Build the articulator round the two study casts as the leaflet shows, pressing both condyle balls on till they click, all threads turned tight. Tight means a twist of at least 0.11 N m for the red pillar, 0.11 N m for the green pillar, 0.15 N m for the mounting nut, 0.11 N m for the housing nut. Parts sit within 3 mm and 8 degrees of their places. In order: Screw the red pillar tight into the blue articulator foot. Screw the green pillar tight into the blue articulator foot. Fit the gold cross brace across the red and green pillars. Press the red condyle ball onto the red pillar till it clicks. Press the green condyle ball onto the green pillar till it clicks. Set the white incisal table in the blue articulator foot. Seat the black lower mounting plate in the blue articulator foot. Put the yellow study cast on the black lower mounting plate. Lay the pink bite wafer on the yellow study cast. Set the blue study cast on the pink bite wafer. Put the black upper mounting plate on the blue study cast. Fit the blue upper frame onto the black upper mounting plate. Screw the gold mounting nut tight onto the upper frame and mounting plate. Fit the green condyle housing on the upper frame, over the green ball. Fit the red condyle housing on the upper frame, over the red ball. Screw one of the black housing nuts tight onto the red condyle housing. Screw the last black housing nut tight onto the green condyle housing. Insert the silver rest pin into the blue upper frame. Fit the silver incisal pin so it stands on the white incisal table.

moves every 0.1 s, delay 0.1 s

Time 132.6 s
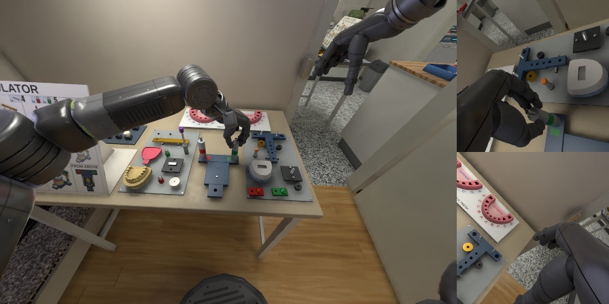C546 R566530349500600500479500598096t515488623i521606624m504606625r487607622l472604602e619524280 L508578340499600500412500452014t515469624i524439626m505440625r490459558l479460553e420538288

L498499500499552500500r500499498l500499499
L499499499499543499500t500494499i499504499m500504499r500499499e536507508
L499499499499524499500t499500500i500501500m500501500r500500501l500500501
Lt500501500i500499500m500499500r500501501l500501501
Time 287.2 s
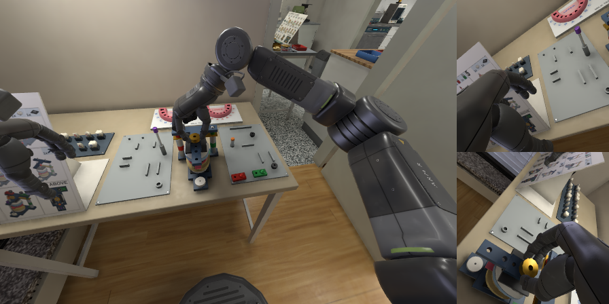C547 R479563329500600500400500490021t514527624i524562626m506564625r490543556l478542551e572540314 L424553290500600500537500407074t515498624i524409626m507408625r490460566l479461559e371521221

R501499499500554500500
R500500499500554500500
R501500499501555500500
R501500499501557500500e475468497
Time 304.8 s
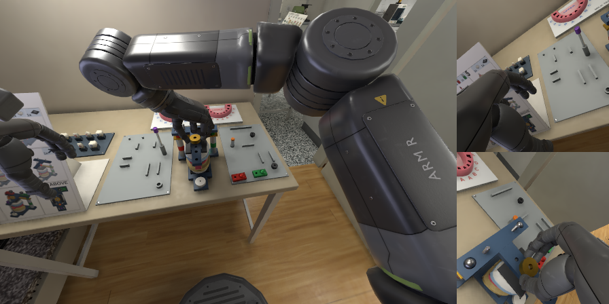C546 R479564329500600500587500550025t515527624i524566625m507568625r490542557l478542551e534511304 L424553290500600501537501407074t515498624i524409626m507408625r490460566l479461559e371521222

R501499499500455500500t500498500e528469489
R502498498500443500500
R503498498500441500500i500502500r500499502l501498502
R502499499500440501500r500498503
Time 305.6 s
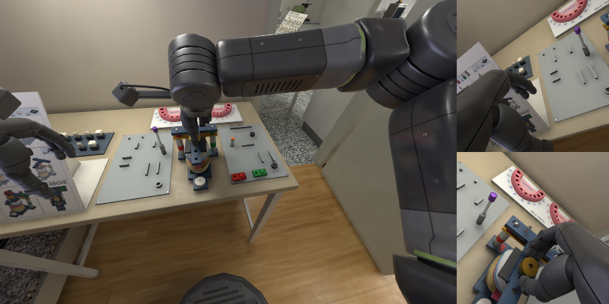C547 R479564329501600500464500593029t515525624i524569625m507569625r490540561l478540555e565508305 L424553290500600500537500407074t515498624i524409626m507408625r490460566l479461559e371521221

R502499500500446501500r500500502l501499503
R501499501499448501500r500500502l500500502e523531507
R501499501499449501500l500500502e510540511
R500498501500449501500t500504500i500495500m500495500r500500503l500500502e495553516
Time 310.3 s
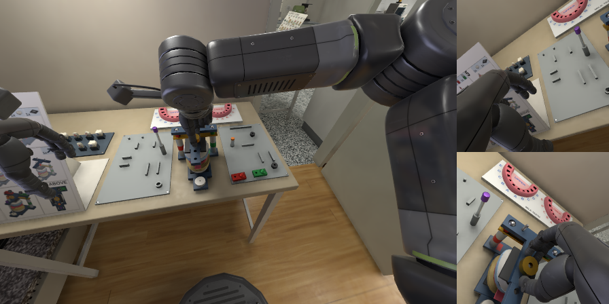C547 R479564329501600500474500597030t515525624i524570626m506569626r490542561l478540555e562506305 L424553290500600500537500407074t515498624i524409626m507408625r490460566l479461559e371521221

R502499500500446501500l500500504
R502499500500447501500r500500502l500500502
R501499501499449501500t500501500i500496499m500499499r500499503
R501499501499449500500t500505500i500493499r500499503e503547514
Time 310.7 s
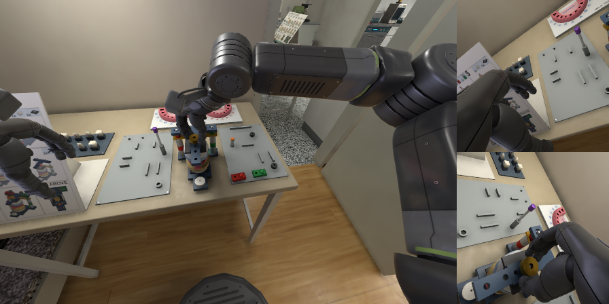C546 R479564329501600501416500554029t515525624i523569626m506570626r490541563l478539559e577518308 L424553290500600501537501407074t515498624i524409626m507408625r490460566l479461559e370521221

R501499501499449500500e491552516
R501500500500461501500i501500500m500501500
R501499499500480501500t500504499i500498499m500499500
R502499499500508500500t500508497i499496498m500496499r500500498l501501498
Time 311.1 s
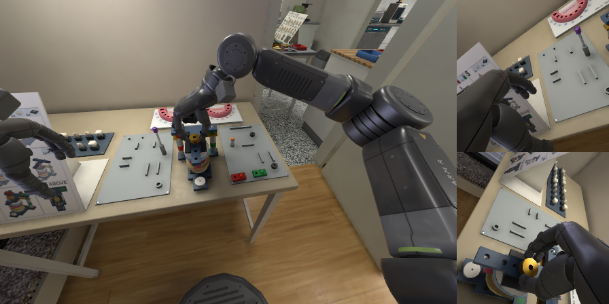C547 R479564329500600500400500499025t516527625i524566626m506569625r490540566l478539559e576534313 L424553290500600501537501407074t515498624i524409626m507408625r490460566l479461559e371521221

R501499499500533500500t500510497i499494498m500495499r500500497
R501499499500547500500t500504499i499497500m500498500l501500497
R501499498500551500500t501505499r500500497l500500498
R501499498500552500500t502507498i499496499m500496499r500500497l500500498
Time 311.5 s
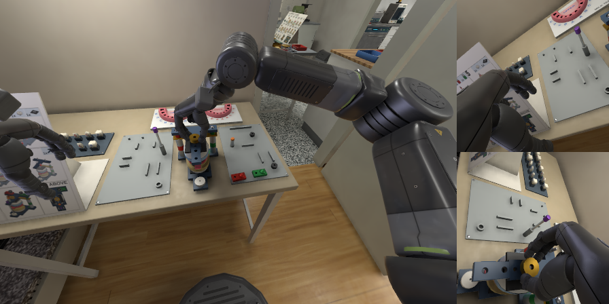C546 R479564329500600500409501541023t515529624i524565625m506568625r490540563l479540557e578530311 L424553290500600501537501407074t515498624i524409626m507408625r490460566l479461559e370521221

R500499499500554500500t502509498i499495498l500500498e477469497
R500499499500556500500t502510498i499494498m500494498r500500497l501501498
R500499499501557500500t502511497i499493498l500501498e458470496
R500499499501556500500r500501497l500501498e451471493
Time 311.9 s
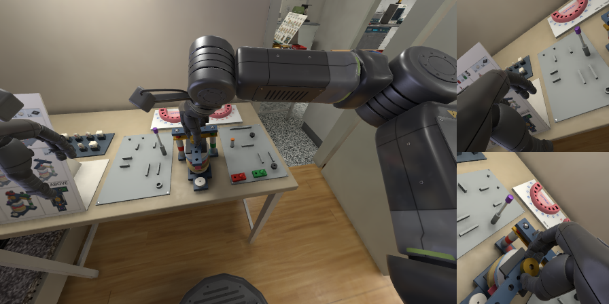C546 R479564329500600499459501591022t515529624i524565625m506568625r491540560l479540554e571519310 L424554291500600501537501407074t515498624i524409626m507408625r490460566l479461559e370521221

R501499499500556500500l500500498e447475491
R501499499500557500500l500501498
R501499499500556499500t501510497r499501499e447485488
R501499499500556499500e447482482
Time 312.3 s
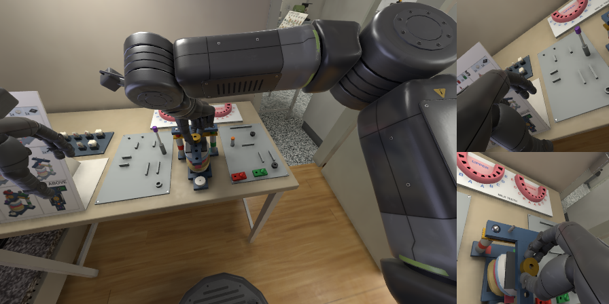C547 R479564329500600500534500594021t516530624i524565625m506568625r491541557l479541552e552509307 L424553290500600501537501407074t515498624i524409626m507408625r490460566l479461559e371521221

R501498499500556500500
R501498498500546500500r500501499e465514499
R501499498500526500500
hold
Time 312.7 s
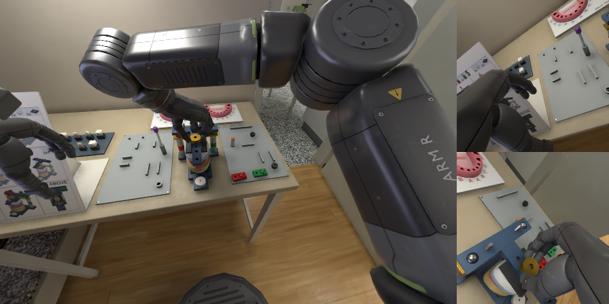C547 R479564329500600500586500552022t516530624i524565625m506568625r490542557l478542551e535508302 L424553290500600500537500407074t515498624i524409626m507408625r490460566l479461559e371521221

hold
hold
R501499499500500500500
hold
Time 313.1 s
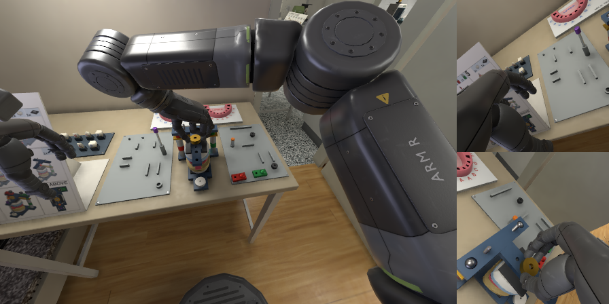C547 R479564329500600500587499549022t516530624i524565625m506568625r490542556l478542551e533510303 L424553290500600500537500407074t515498624i524409626m507408625r490460566l479461559e371521221

hold
hold
R501499499500500500500
hold
hold
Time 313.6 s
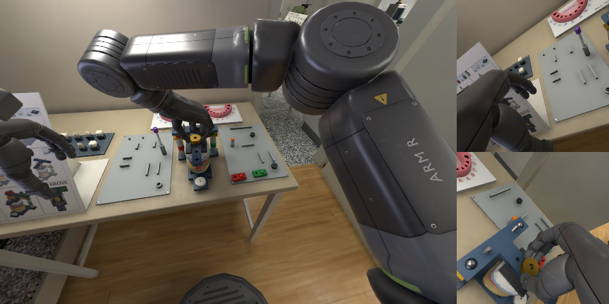C546 R479564330501600501588499548022t515530624i524565625m506568625r490542556l478542551e533510303 L424553290500600501537501407074t515498624i524409626m507408625r490460566l479461559e371521221

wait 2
R501499498500499501500t501505499i499497499m500497499
R501499498499498501500t500501500i501500500m500499500
R501498498499498501500t500499500i500501500m500501500
R501499498499494500500t500498500i500501500m500502500
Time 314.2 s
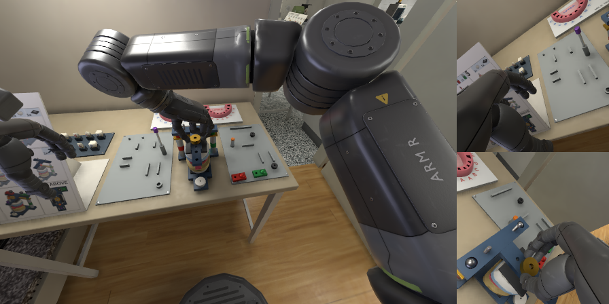C546 R479564330500600500587500550023t515529624i525566625m506569625r490542556l478542551e533510303 L424553290500600501537501407074t515498624i524409626m507408625r490460566l479461559e371521221

R501499498500476500500e514486496
R502499499500456500500e531479496
R503498499500444500500m500499500
R503498499500440501500m500498500
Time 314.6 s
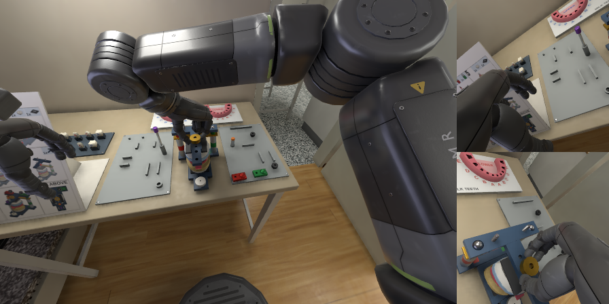C547 R479564329501600500568500573026t515527624i524567625m506570625r490542556l478542551e539505302 L424553290500600500537500407074t515498624i524409626m507408625r490460566l479461559e371521221

R502499499500440501500
R501499499500440501500
R501499499500439500500
R502499499500440501500
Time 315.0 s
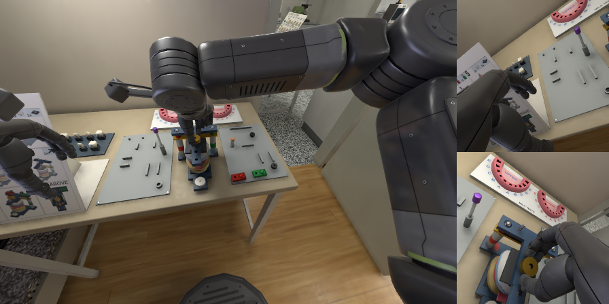C546 R479564329501600500484501599026t516527624i524567625m506568625r490542556l478542551e559508306 L424554291500600501537500407074t515498624i524409626m507408625r490460566l479461559e371521222

R502499500500443501500e542529505
R502499500500446501500
R501499500500447501500
R501499501499449501500
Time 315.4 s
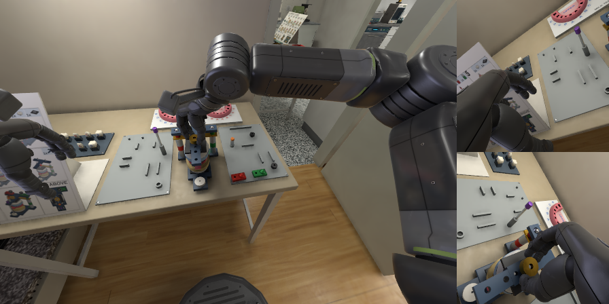C546 R479564329501600501419500559026t516527624i524567625m506569625r490542556l478542551e576518308 L424553290500600501537501407074t515498624i524409626m507408625r490460566l479461559e370521221

R501499501499449501500e495549514
R501499501499446501500e481554516
R501500500500450501500
R501500500500467501500t499501500
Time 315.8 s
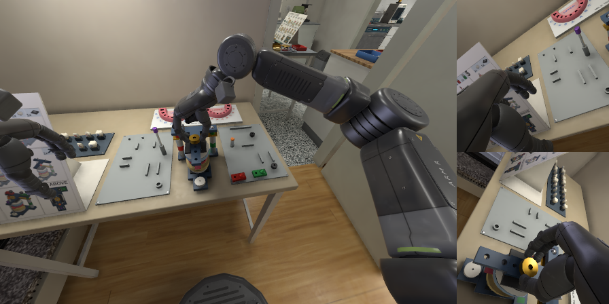C546 R479564330500600500400500493026t516527624i524567625m506568625r490542556l478542551e576535313 L424553290500600501537501407074t515498624i524409626m507408625r490460566l479461559e370521221

hold
R501499499500497499500
Rt500502499
R501499499
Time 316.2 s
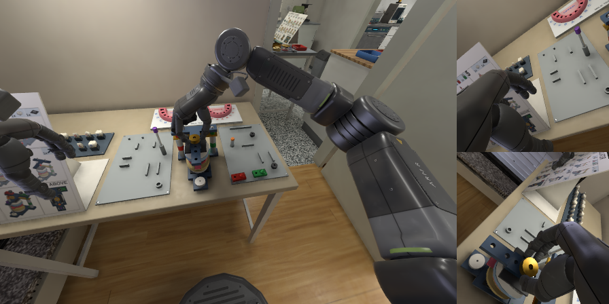C546 R479564330500600500404500473026t515526624i524567625m506568625r490542556l478542551e571540315 L424553290500600501537501407074t515498624i524409626m507408625r490460566l479461559e370521221

Rt500499500i499497500m500497500r500498510l501497508
Rt500498501i499496500m500495500
Rt500498501i499500500
Rm500495500
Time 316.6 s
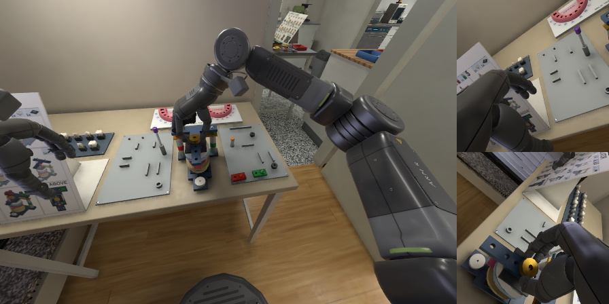C547 R479564329500600500404500473025t515525624i524565625m506566625r490540565l479539558e571540315 L424553290500600501537501407074t515498624i524409626m507408625r490460566l479461559e371521221

Rt501508498i500497499m500498499r500501500
Rt502515496i499492498m500495497r500500497l500501498
Rt501513497i500493498l501500497
Rt501512497m500494497r500500497l501500497
Rt501515496i499492498m500493497r500500497l501500497
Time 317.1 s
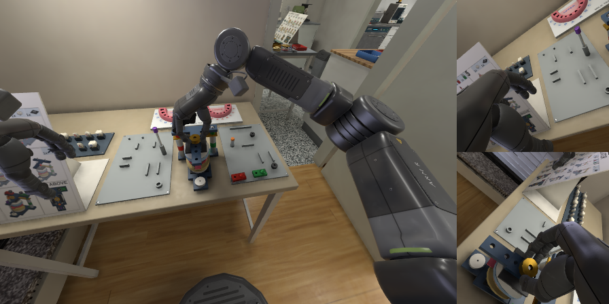C547 R479564329500600500404500473022t515527624i524564625m506564625r490540564l479539557e571540315 L424553290500600500537500407074t515498624i524409626m507408625r490460566l479461559e371521221

Rt502517496m500492497r500500497
Ri498492498r500500497l500500498
Ri498491497r500500497l500500498
Rl500500498
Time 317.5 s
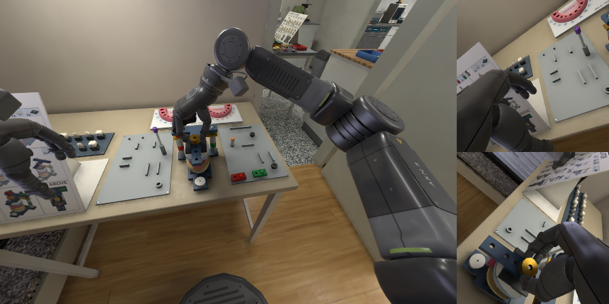C547 R479564329500600500404500473022t515527624i524564625m506564624r490540561l479539555e571540315 L424553290500600501537501407074t515498624i524409626m507408625r490460566l479461559e371521221

Rr500501497l500501498
hold
R501498499500508501500
R501498499500519501500
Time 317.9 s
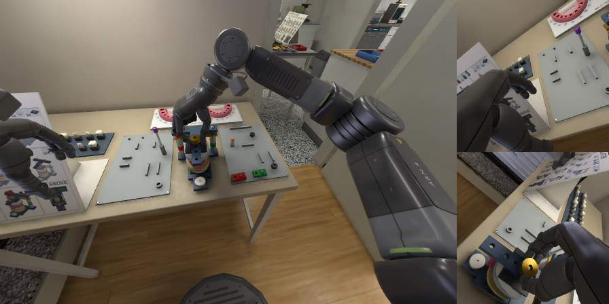C547 R479564329500600500403500474022t515527624i523564625m506564624r490541557l479540552e571540315 L424553290500600501537501407074t515498624i524409626m507408625r490460566l479461559e371521221

R502499499500527500500t502517495r499501499l500501499
R502499499500530500500
R501499499500530500500
R501498499501530500500t504519494i499490497m499490496r500502499l500501500
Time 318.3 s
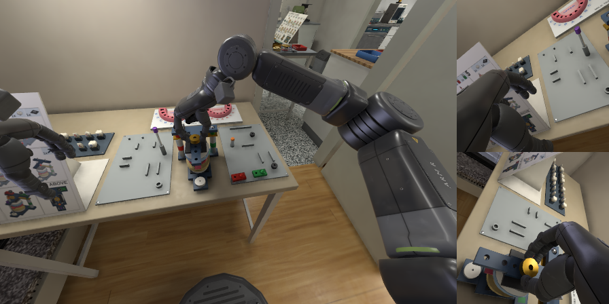C546 R479564329500600500400500509022t513527624i523563625m507565625r490542556l478541551e576537313 L424553290500600501537501407074t515498624i524409626m507408625r490460566l479461559e371521221

R501498499501530500500t505518495i499491498m499491497
R502498499500530500500t506520494i499490497m499489496
R502499499500530501500t507523493i498489497m499487495e497483497
R502499500500530500500t505519494i498492497m500488495
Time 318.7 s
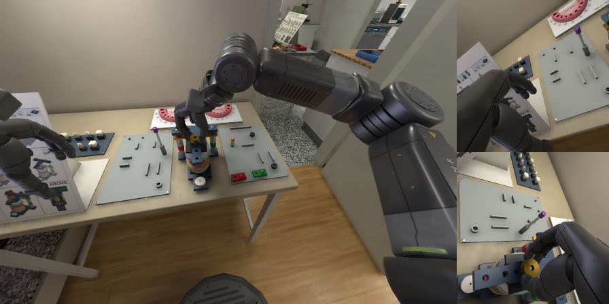C546 R479564329500600500412500547020t514529624i524561625m506566625r490543556l478542551e578532312 L424553290500600501537501407074t515498624i524409626m507408625r490460566l479461559e371521221

R502499500500531500500t505521493i498491497m500486494
R502499500500530500500t506523492i498490496m499485493
R502499500500525500500
R503499500500518500500i498491497m498484493
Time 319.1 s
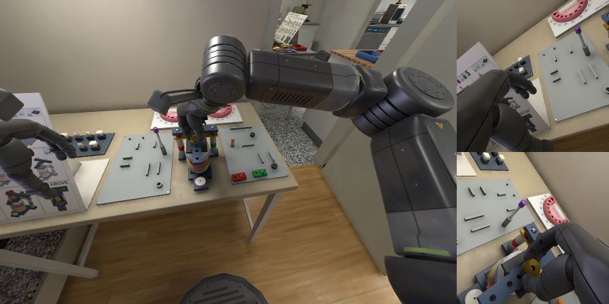C546 R479564329500600500437500578019t512529623i524560624m506566625r490543556l478542551e575526312 L424554291500600501537500407074t515498624i524409626m507408625r490460566l479461559e371521222

R503499500500513499500t508522492e490490499
R502499499500500500500
hold
hold
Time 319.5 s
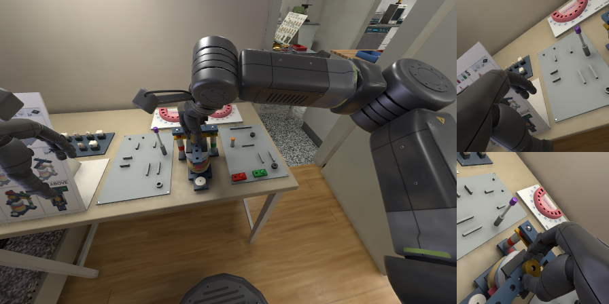C546 R479564329499600501444499583019t512530623i523560624m506567625r490543556l478542551e572523311 L424554291500600501537500407074t515498624i524409626m507408625r490460566l479461559e371521222

hold
Rt509522493m500483493
Rt509521493m500484494
Rt504510497i499496498m500492497
Rt499500500i500501500m499500500
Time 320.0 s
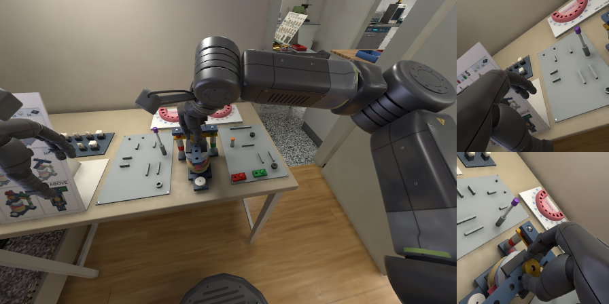C546 R478564329499600501443499582019t513529623i523560624m506566625r490543556l478542551e573524311 L424553290500600501537501407074t515498624i524409626m507408625r490460566l479461559e371521221

Rt499499500m499501500
Rt500499500i500502500m499502500
Rt500499500i500502500m500502500
Rt500497500i500503500m500503500
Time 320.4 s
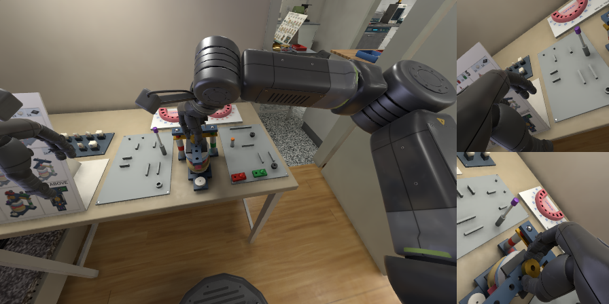C546 R478564329499600500444499583023t512527624i524562625m505569626r490543556l478542551e572524311 L424553290500600501537501407074t515498624i524409626m507408625r490460566l479461559e371521222

Rt501495500i500508500m500504499r500499502l500500502
Rt502496500i500509500m501502499r500498506l501498505
Rt502497501i500507501m501500500r500498504l500498503
Ri500502501r500498506l501498505
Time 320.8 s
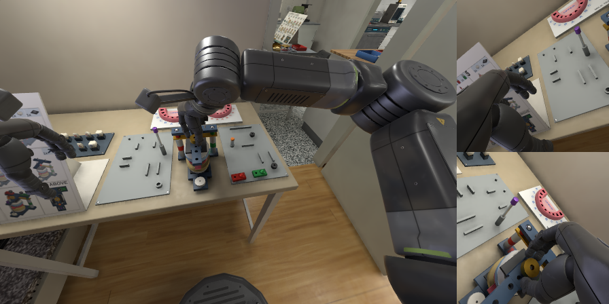C546 R479564329499600500444499583031t513524624i524568625m505572625r490543557l478542552e572524311 L424553290500600501537501407074t515498624i524409626m507408625r490460566l479461559e371521221

Rr500499505l500499504
Rt501500500l501499504
hold
Rr500500501
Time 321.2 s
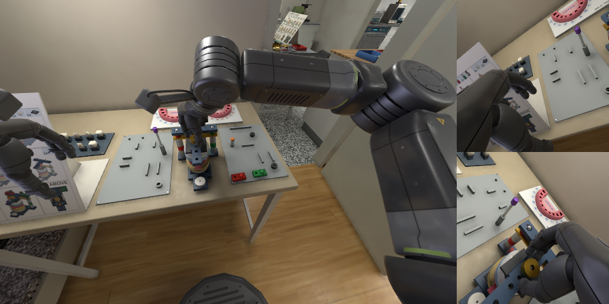C546 R478564329499600500444500583035t514522625i524572626m506571625r490540564l478539558e572524311 L424553290500600501537501407074t515498624i524409626m507408625r490460566l479461559e371521221

Rr500500501
R501497499
R501488499
R504479499t500499500i500501500m500501500
R514476499500502500500
R527482498500505500500
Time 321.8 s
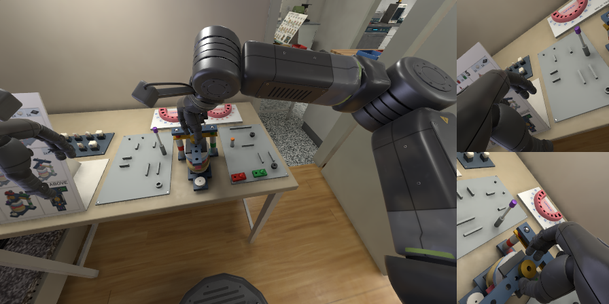C546 R479560329500600500444500583035t515522624i524572626m506571626r490540566l479539559e572522311 L424553290500600501537500407074t515498624i524409626m507408625r490460566l479461559e371521221

R541499497500508500500t500499500m500501500
R551516496500509500500
R555527495500510500500
R554528495500511500500
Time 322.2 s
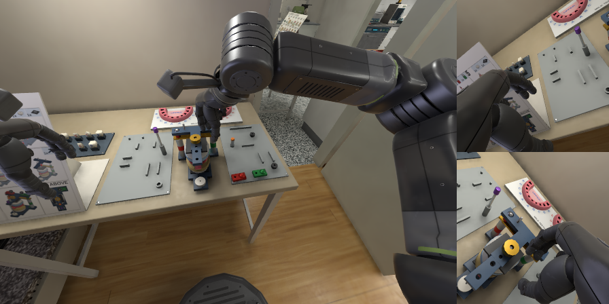C546 R490558329499600500450499587036t515521624i524573626m506573626r490540566l479539559e584523308 L424553290500600501537501407074t515498624i524409626m507408625r490460566l479461559e371521222

R553528495500511499500e543517481
R552528495499510499500e544516477
R552529496499510499500
R548530496499510500500
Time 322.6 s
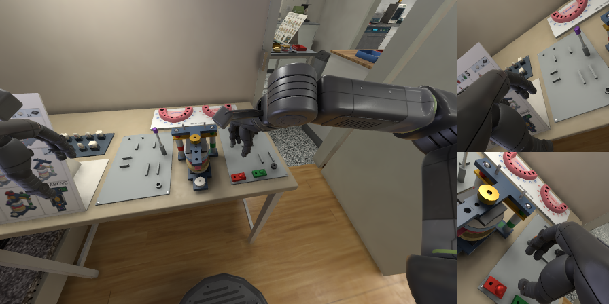C546 R513571327500600500464499593037t515521624i524573626m506573626r490540566l479539559e602530300 L424554291500600501537501407074t515498624i524409626m507408625r490460566l479461559e370521221

R538531497500509499500
R526531497500507499500
R513528498
R505522499500501500500
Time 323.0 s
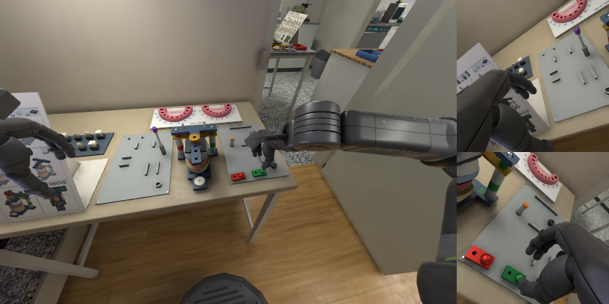C547 R529583326500600500476500597037t515521624i524573626m506573626r490540566l479539559e613538292 L424553290500600501537501407074t515498624i524409626m507408625r490460566l479461559e370521221

R501513499
R500504499
hold
hold
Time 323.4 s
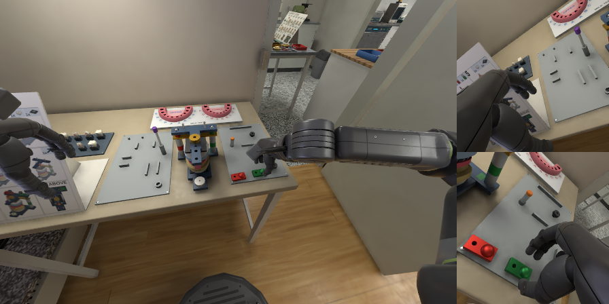C547 R530589326500600500477500597037t515521624i524573626m506573626r490540566l479539559e615541291 L424553290500600500537501407074t515498624i524409626m507408625r490460566l479461559e370521221

hold
hold
hold
R499498500
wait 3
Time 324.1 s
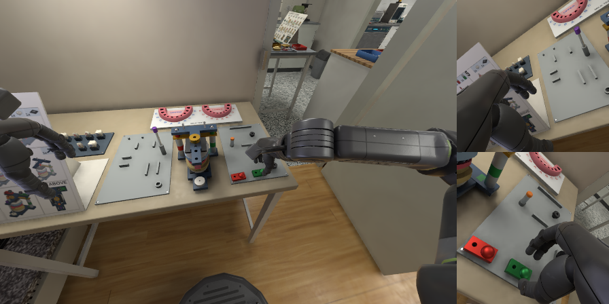C547 R530589326500600500477500597037t515521624i524573626m506573626r490540566l479539559e614541292 L424553290500600501537501407074t515498624i524409626m507408625r490460566l479461559e370521221

R501507499
R500515499e501503500
R500518499
R500514499
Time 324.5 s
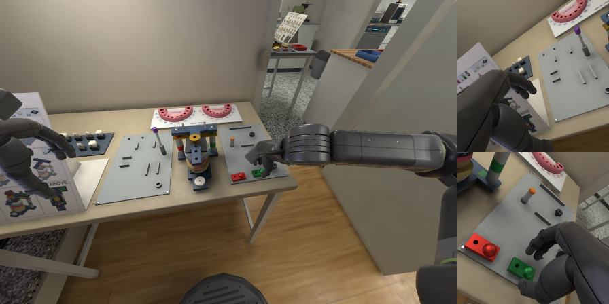C546 R530593326500600500477500597037t515521624i524573626m506573626r490540566l479539559e614542292 L424553291500600501537501407074t515498624i524409626m507408625r490460566l479461559e370521222

R501508499
hold
R500499499
Rt500503500i500496500m500497500
Rt500505500i500494500m500494500
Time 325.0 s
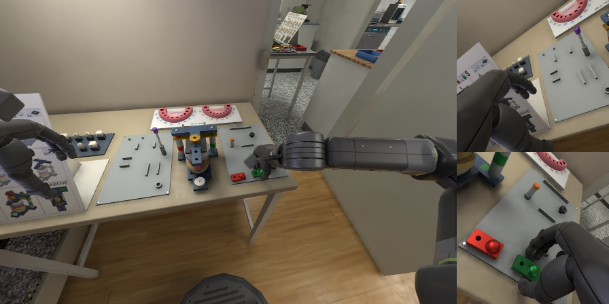C546 R530596326500600500477500597037t515521624i524573626m506573626r490540566l479539559e614543292 L424554291500600500537500407074t515498624i524409626m507408625r490460566l479461559e370521222

Rt500505500i500494500
Rt500504500i500494500m500494500
Rt500504500i500494500m500494500
Rt500504500i500494500m500494500
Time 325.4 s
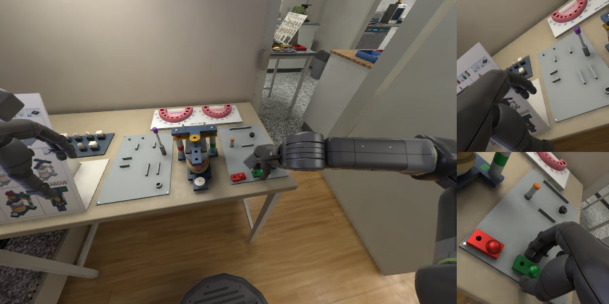C546 R530596326500600500477500597027t515525624i524567626m506568626r490540566l479539559e614543292 L424554291500600501537501407074t515498624i524409626m507408625r490460566l479461559e370521222

Rt500504500i500493500m500494500
Rt500504499i499497499m500498499
Rt501511497i499495498m500496497r500500498l500501499
Rt502518495i498493497m499494496r500500497l501500497
